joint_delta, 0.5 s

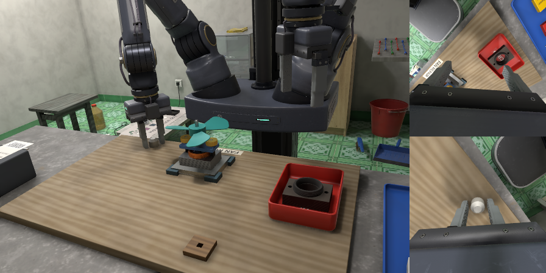R joints -3 33 2 119 -38 35 -17, 390 -181 32, 0 0 -100, -81 58 0, 36. L joints -9 16 -1 103 -21 65 -31, 425 213 199, 0 0 -100, 74 67 0, 100. Torso joints 541. Base. Camera 1042 336 386, -80 -44 -40, -44 89 -9

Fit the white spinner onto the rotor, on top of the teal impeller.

R501487508498510516493477 B500500500
